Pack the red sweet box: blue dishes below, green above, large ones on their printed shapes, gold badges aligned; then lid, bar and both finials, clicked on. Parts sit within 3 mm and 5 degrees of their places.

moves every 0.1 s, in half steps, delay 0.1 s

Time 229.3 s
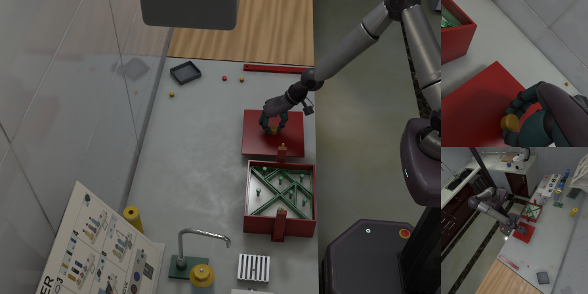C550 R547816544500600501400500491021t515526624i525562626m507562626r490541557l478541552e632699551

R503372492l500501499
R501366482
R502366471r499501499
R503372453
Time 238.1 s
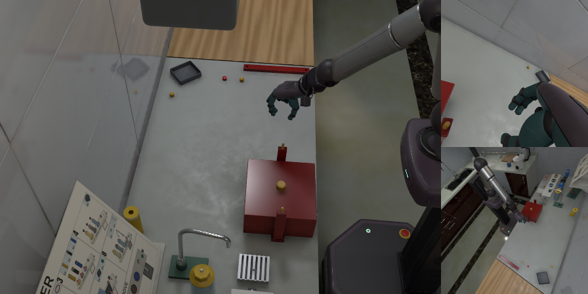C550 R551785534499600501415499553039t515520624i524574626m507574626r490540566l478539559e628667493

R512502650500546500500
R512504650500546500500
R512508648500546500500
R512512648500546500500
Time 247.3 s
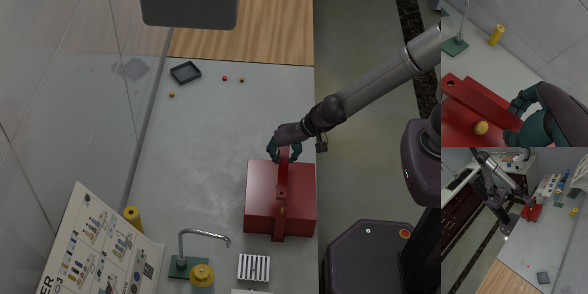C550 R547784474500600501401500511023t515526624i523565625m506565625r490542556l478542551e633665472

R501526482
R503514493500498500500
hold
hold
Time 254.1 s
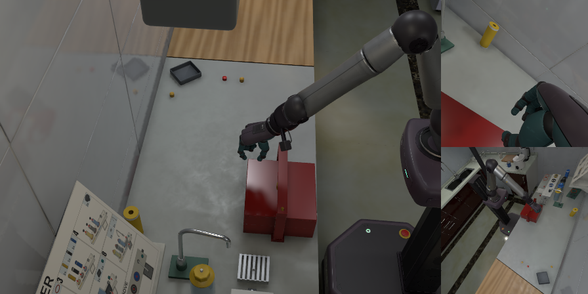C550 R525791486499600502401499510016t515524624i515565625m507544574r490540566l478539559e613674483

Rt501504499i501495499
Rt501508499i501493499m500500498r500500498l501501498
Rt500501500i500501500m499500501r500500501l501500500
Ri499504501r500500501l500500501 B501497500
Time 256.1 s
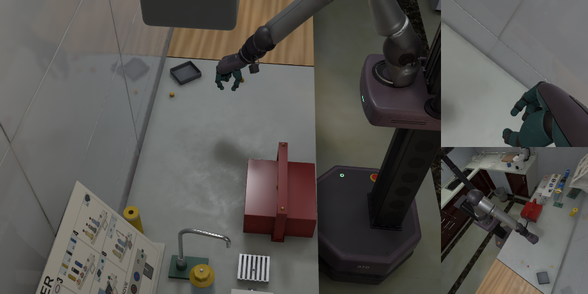C550 R506791568499600502401499511012t515527624i515566625m506544575r490540566l478539560e595674562

R502498498500500500500 B504487499
hold
hold
hold
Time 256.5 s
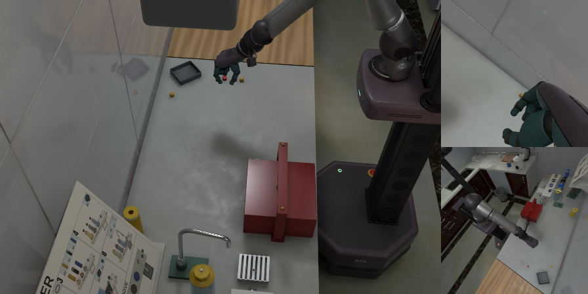C550 R506791570499600502401499511012t515527624i515566625m506544575r490540566l478539560e594674566

hold
hold
hold
hold
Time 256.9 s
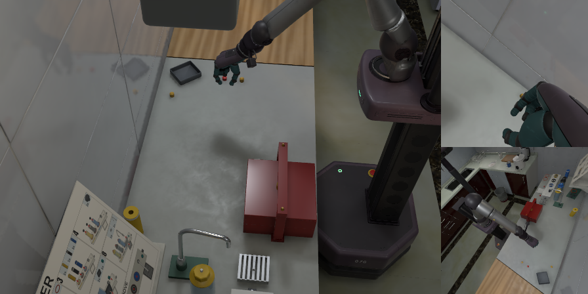C550 R506791570499600502401499511012t515527624i515566625m506544575r490540566l478539560e594674566

hold
R485502510
R467508523
R437516540
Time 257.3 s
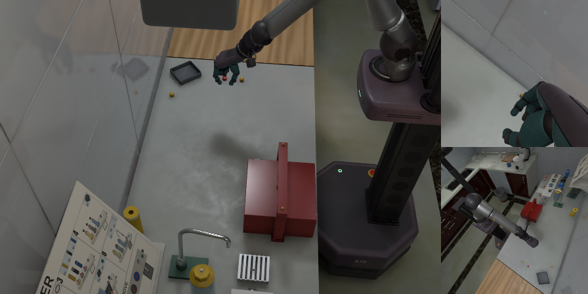C550 R504791571499600502401499511012t515527624i515566625m506544575r490540566l478539560e593675567

R417522553
R400528563498500500500
R393534568
R389538571498500500500
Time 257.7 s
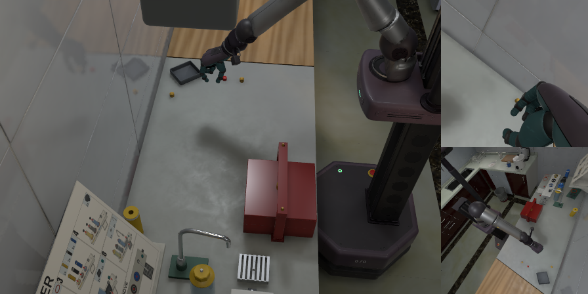C550 R490795579500600502401500511012t515527624i515566625m506544575r490540566l478539560e583684578

R389542569498500500500
R389548569
R393554566
R396562564
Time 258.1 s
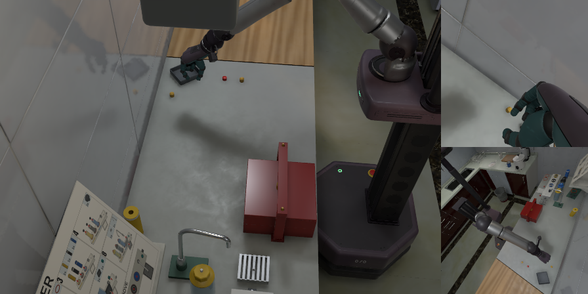C550 R470804591500600501401500511012t515527624i515566625m506544575r490540566l478539560e573700589

R402570561
R413580555498500502500
R428584545
R452578531
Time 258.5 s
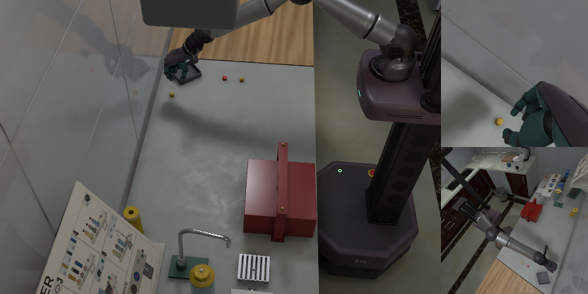C550 R458814599500600500401500511012t515527624i515566625m506544575r490540566l478539560e564721595

R472564518
R489540508
hold
R500506500500500500500
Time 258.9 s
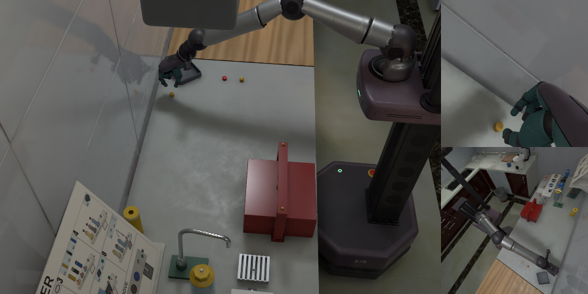C550 R454823601500600500401500511012t515527624i515566625m506544575r490540566l478539560e562732596

hold
hold
hold
R504510499
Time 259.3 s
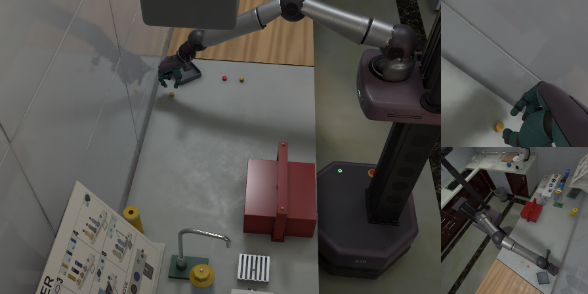C550 R454823601500600500401500511012t515527624i515566625m506544575r490540566l478539560e562732595

R504522499
R504538499
R504544499
R504544499
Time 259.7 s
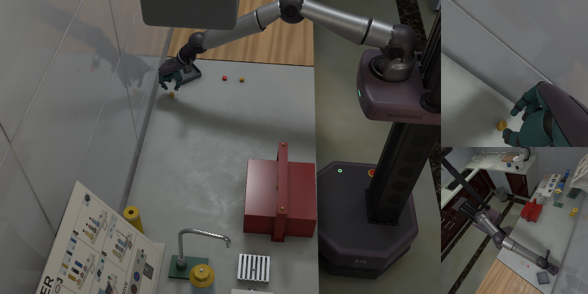C550 R454829601500600500401500511012t515527624i515566625m506544575r490540566l478539560e561735595

R504538499t500505500i500495500
R502524500
Ri500495500
R502504500t500504500i501495500
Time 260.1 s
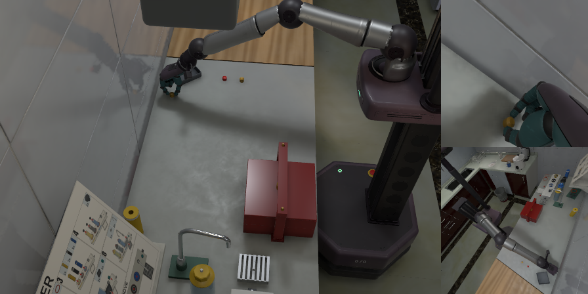C550 R454833601500600500401500511007t515531624i515562626m506543575r490540566l478539560e560739595

Rt500501499i500498499
Rt500506498i501494498m500500498r500500499l501500499
Rt501510497i502490496m500500497r500500497l501500497
Rt501511497i502490497
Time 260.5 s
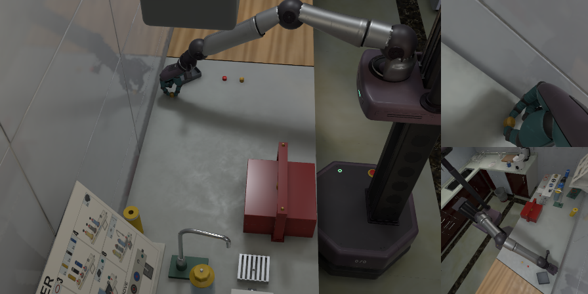C550 R454833601500600500401500511005t515532624i516560625m506544573r490540564l479539558e560739595

Rm500500497r500500497l501500497
Rm500500497r500500497l501500497
Ri501490497m500500497
Rm500500497r500500497l500500498
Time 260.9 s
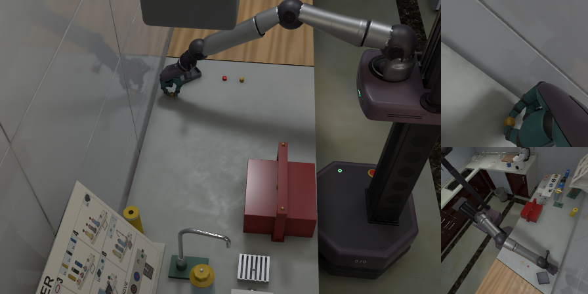C550 R454833601500600500401500511005t515532624i516560625m506544570r490540561l479539555e560739595

Rm500500497r500500497l500500498
hold
Rm500500497r500501497l500501498
R502498498
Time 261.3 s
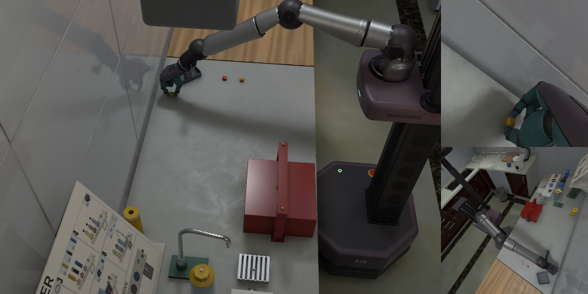C550 R454833601500600500401500511005t515532624i516560625m506544567r490540558l479540553e560739595

Rm500500497
hold
Rt502510497m500501498r499501499l500501499
hold
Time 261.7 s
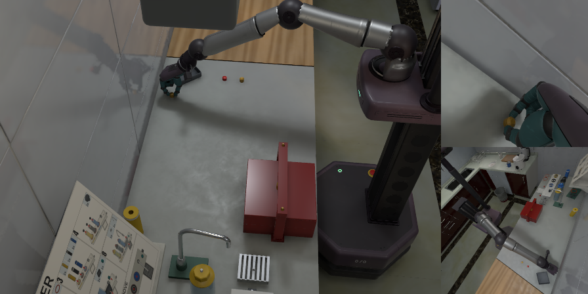C550 R454833601500600500401500511005t516532624i516560625m506545563r490541557l478541551e560739595

hold
R504482499r500502499l500501500
R504462499
R507430495
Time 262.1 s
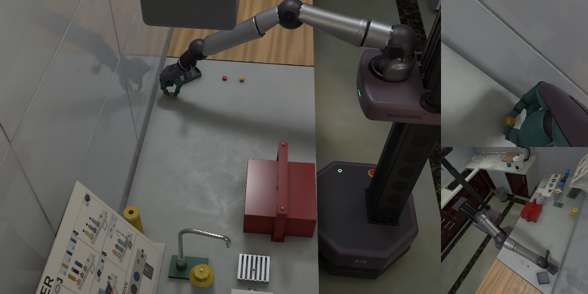C550 R454831600500600500401500511005t516532624i516560625m506545563r490543556l478542551e560738595

R512406486
R523390464
R536386440500498500500e527380478
R550394416e531374463
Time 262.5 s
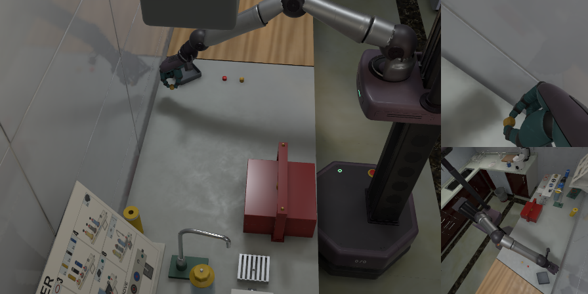C550 R458814595500600500401500510005t516532624i516560625m506545563r490543556l478542551e563723593

R562408400502496500500
R569424389500496500500
R573434380500494500500
R575442378
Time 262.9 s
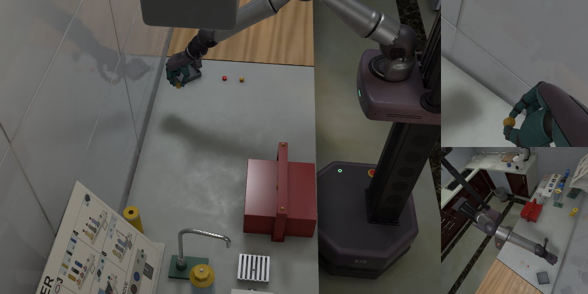C550 R466803580499600500400499508005t516532624i516560625m506545563r490543556l478542551e569703584

R575448376500496498500
R576452374500496498500
R576456374500496498500
R576458374500494500500
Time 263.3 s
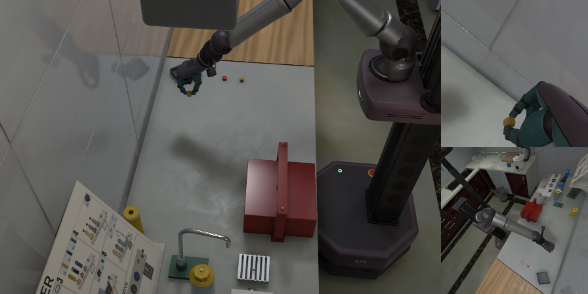C550 R479795557500600500400500506005t516532624i516560625m506545563r490543556l478542551e576691570

R576460374500494500500
R578464373
R578464371500496500500
R578466371500496500500
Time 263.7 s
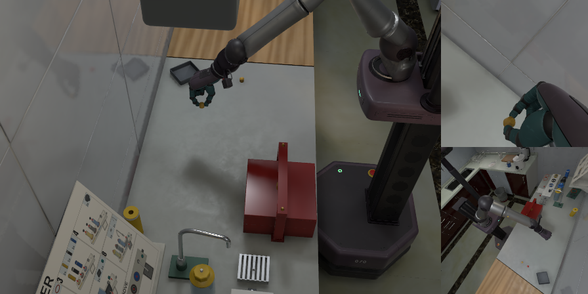C550 R489790540499600500400499503005t516532624i516560625m506545563r490543556l478542551e585683555

R578466371500494500500
R578470371e559474433
R578470371500494498500e557480437
R578472371e558484441
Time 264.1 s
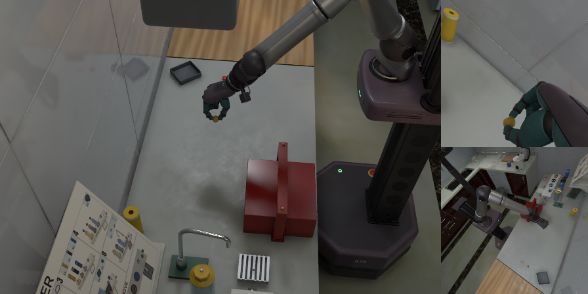C550 R502785517499600500400499500005t516532624i516560625m506545563r490543556l478542551e594678543

R578474371500494500500e556488441
R578476371500494500500
R578476371
R578478371500494500500
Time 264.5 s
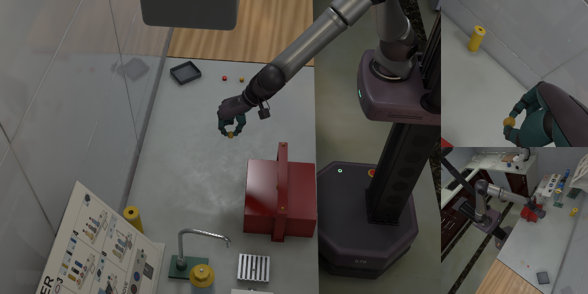C550 R513781496500600500400500498005t516532624i516560625m506545563r490543556l478542551e603676534

R580478369
R580482369500494500500
R580486369
R580490369500494500500
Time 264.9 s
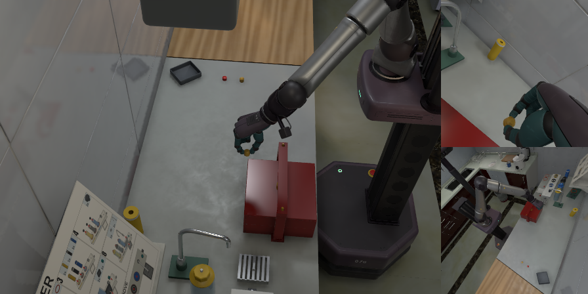C550 R525779476500600500400500495005t516532624i516560625m506545563r490543556l478542551e610677526

R580494369
R580500369500494500500
R578506371500494500500
R573520380
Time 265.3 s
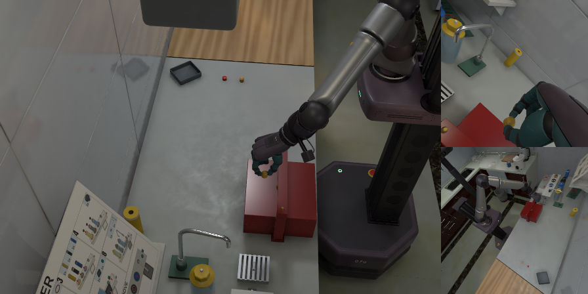C550 R537779455500600501400500492005t516532624i516560625m506545563r490543556l478542551e615680517

R563530396500496500500
R547540424
R531542453
R517530479
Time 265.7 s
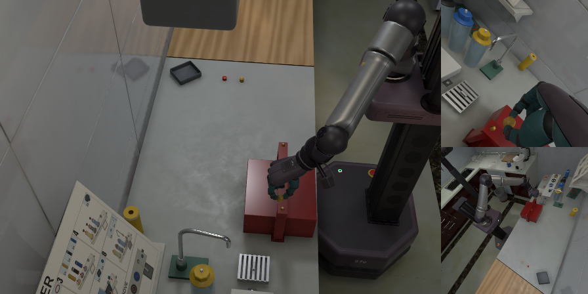C550 R544785443500600501400500491005t516532624i516560625m506545563r490543556l478542551e617686509

R507516493
hold
hold
hold
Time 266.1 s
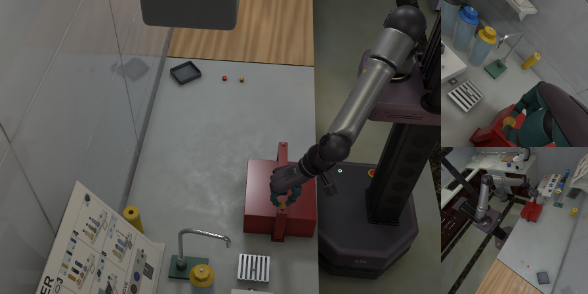C550 R544787442500600501400500491005t516532624i516560625m506545563r490543556l478542551e617687508

R502498502
hold
hold
R503498504
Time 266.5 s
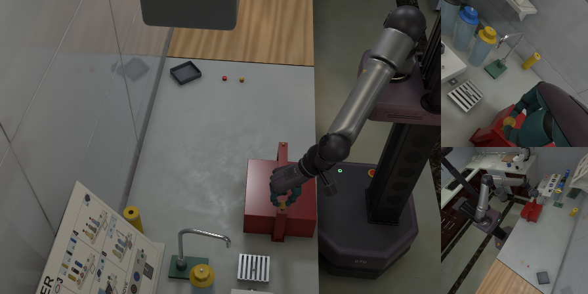C550 R544787442500600501400500491005t516532624i516560625m506545563r490543556l478542551e617687508

hold
hold
hold
hold
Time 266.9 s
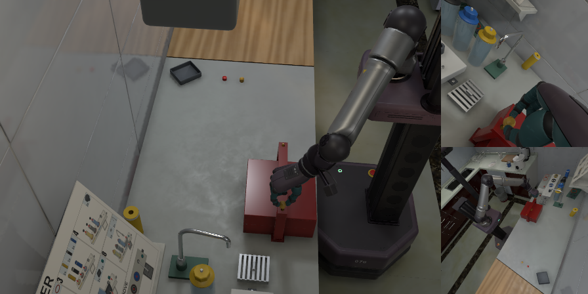C550 R544787442500600501400500491005t516532624i516560625m506545563r490543556l478542551e617687508

R503500504
R505504505t500510498
R505508507
R505510507
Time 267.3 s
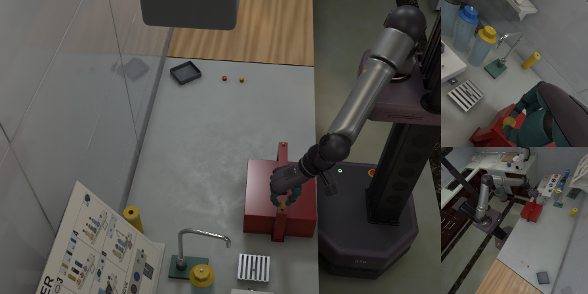C550 R545787443500600501400500491005t516532624i516560625m506545563r490543556l478542551e617687508

R505512505
R503512504
R502512502
R502512502
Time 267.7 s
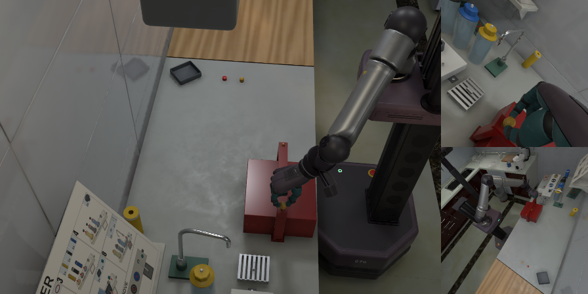C550 R545790443500600501400500491005t515532624i516560625m506545563r490543556l478542551e617688507

R502512502
R502510502
hold
hold
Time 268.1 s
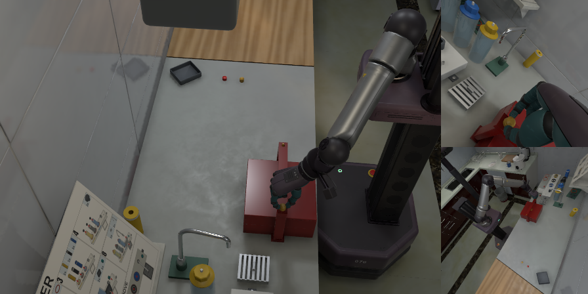C550 R545791443500600501400500491005t515532624i516560625m506545563r490543556l478542551e617689506

hold
hold
Rt501505499i501495499
Rt500499500i500499500
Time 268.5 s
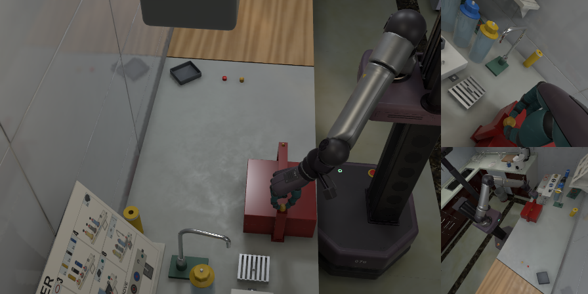C550 R545791443500600501400500491006t515532624i516560625m506545563r490543556l478542551e617689506

R502494502t500498500i500502500
R502490502t500496500i500504500
R502486502
R500484502m500500501
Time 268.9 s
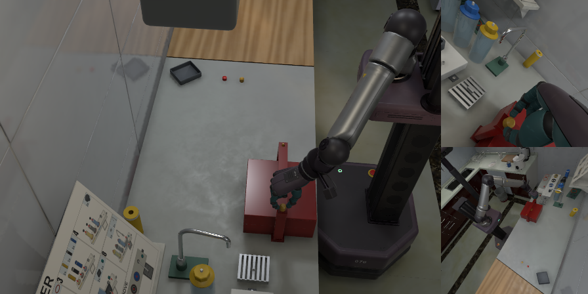C550 R545790443500600501400500491011t515528625i516564626m506545563r490543556l478542551e617688507

R500484502t500506500i500495500m500498511r500497510l501497509
R500484502
R502486502i500494500
R502488502t500505500i500494500m500501503r500500503l500500502
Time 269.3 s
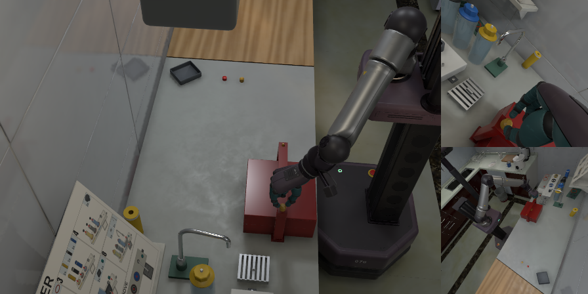C550 R545788443500600501400500491002t515534625i516559626m506543573r490540565l479539560e617687507

R502490502t499505500i500494500
R502494502t500505500i501494500
R502498502t500505500i501494499
R502502502t500505500
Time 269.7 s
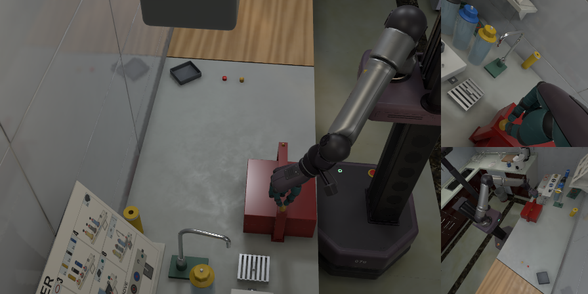C550 R545787443500600501400500491000t515539625i517553626m506544574r490540566l479539560e618687508

R502506502t500504498i500494498
R500508502t501505498i501494498m500500497r500500498l500500498
R500508502t500505498r500500497l501500497
R502510502t501508497i502491497m500500497
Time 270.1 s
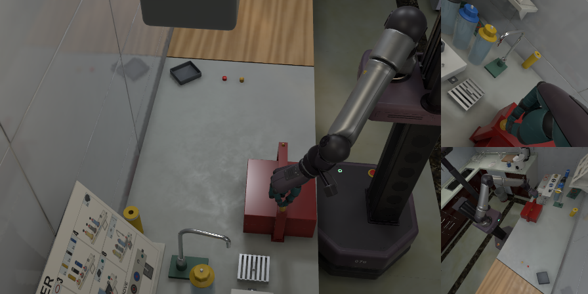C550 R545788443500600501400500491000t515540624i517551625m506544572r490540564l479539558e617688507

R502512502t501512496i502487495m500500497r500500497l501501497
R502516502m500500497r500500497
R502518502m500500497l500500498
R503522504m500500497r500500497l500500498
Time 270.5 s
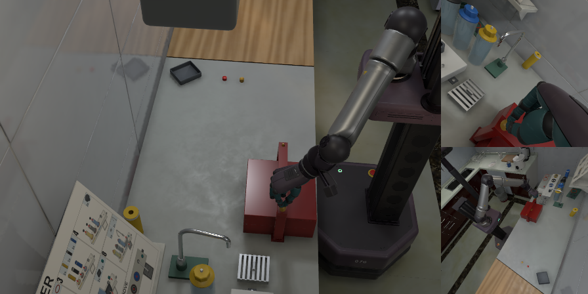C550 R545789443499600500400499491000t514540624i517550625m506544568r490540561l479540555e617688507

R503524506m500500497l500500498
R503526504m500500497r500501497l500501498
R503530504m500500497l500501498
R500500502500500500500l500501498
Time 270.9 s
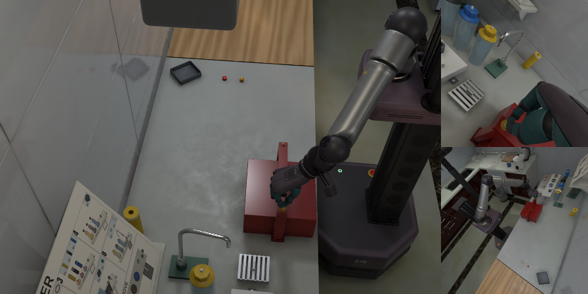C550 R545789443499600500400499490000t514541624i517550625m506544565r490541558l479541553e617688507

Rt502510497i502490496m500501498r500501499
Rt502509497i502491497m500501499
Rt502510497i502490497m500501500r499502499
Rt502512496i501489496
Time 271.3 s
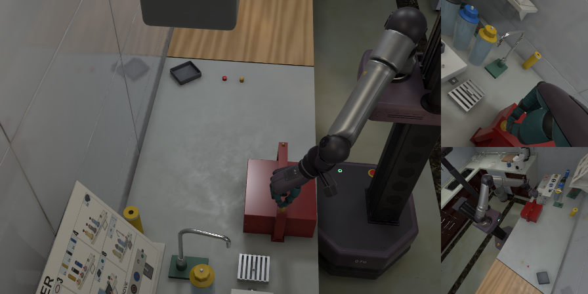C550 R544789443499600500400499490000t514540624i518550625m506545563r490542557l478541551e618688507

Rl500501500
R503502504502500500500
R503500506t502507498i501494498m500499502r500499501l500500501
R503498506t502497499i500506500m500499506r500498504l501498503
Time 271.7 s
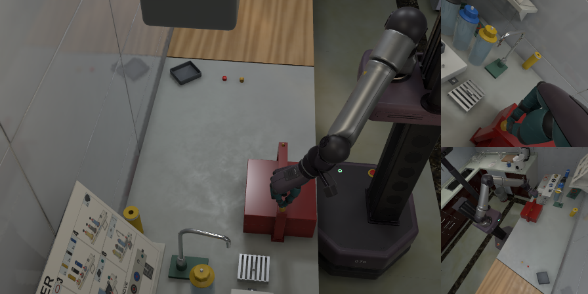C550 R545789443499600500400499490000t514540624i517550625m506545564r490543557l478542551e618688507

R503496504t501489500i498517501m500499508r500498508l501498504
R503496504t501488500i498515500m500500506r500499505l501498507
R502498502m500500502
R502502502m500500502r500500502
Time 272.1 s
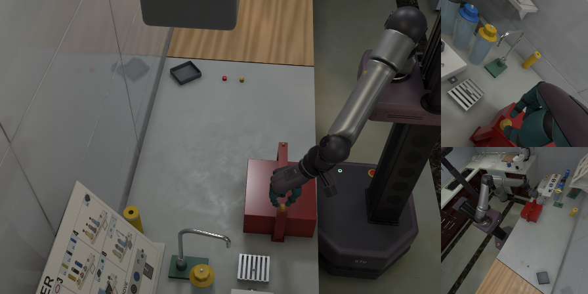C550 R545788443499600501400500490011t515529624i515565625m506544572r490541563l479539559e618688507

R502510502i500501500m500500502
R502516502r500500502
R502518502m500500502r500500502
R503518504t500505500i500495500
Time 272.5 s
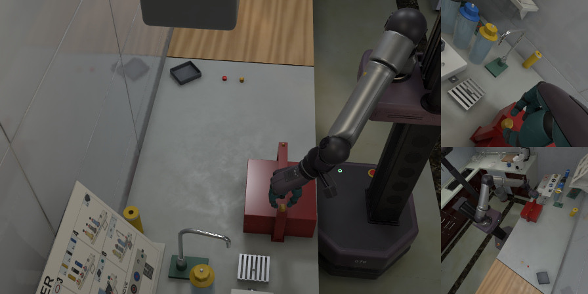C550 R545791443499600501400500490012t515528624i515566626m506544574r490540566l479539559e618689506

R503512504
Ri501494500
Rt500499500i501494500
Rt500502499i501496499m500500499
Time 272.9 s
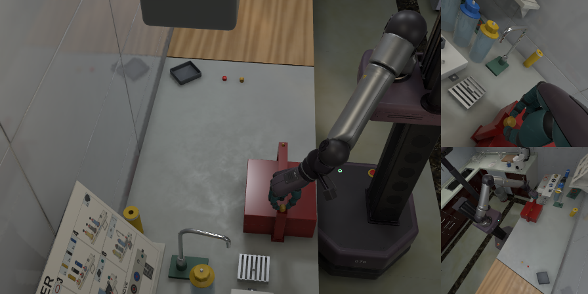C550 R545792443499600501400499490007t515530624i516561626m506544575r490540566l479539559e618689506

R502496502t501507498i501492497m500500497r500500498l500500498
R502492502t501512497i501489496r500500497
Rm500500497l501500497
Rt501511497m500500497r500500497
